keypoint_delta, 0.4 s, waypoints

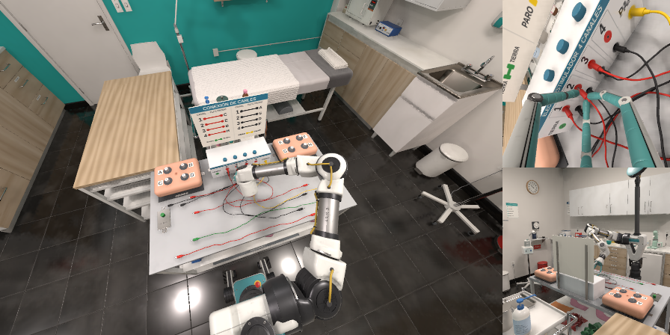R -82 895 555, -23 67 71, 20 75 -63, 14, tips 0 -22 199, 8 5 200, -8 5 200. Base. Camera 975, 0 84 55, 100 0 0

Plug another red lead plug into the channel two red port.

R499498505502510492497490509i491498497m509499497 B500500500
